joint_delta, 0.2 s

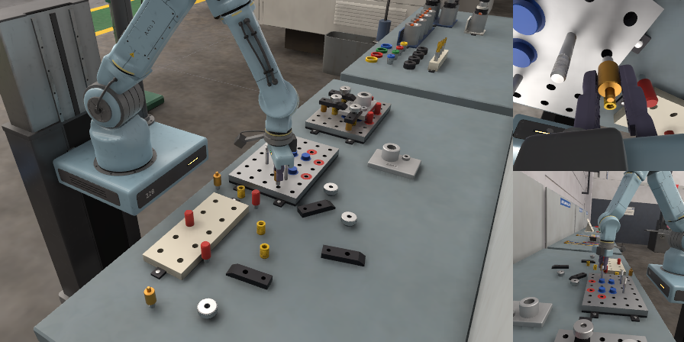R joints -11 32 7 123 -16 29 -23, 464 124 70, 1 1 -100, 65 -76 0, 19. Torso joints 503. Base. Camera 871 -672 667, -42 72 -56, 86 51 0

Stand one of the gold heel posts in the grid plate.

R497508498494498504500481
